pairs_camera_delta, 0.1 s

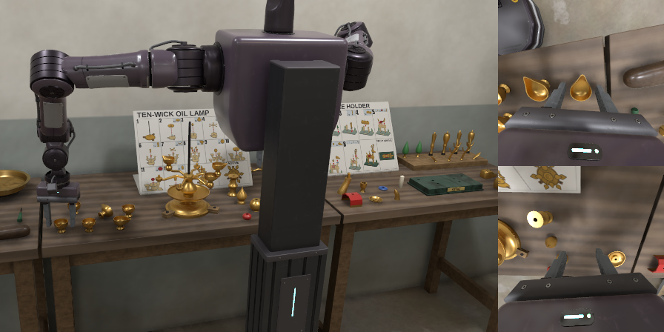R 66 -14 1802, -6 94 35, 90 -10 42, 56. L -555 166 1530, -6 94 35, -99 -3 -10, 57. Base. Camera 1536, 6 -93 -35

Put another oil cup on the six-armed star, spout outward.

R: position x=+0 y=+0 z=+0 rotation rx=+0.0 ry=+0.0 rz=+0.1 | L: position x=-1 y=+0 z=+0 rotation rx=+0.1 ry=+0.0 rz=+0.1 grip=-27 | base forward=+0 left=+0 turn_left=+0.0
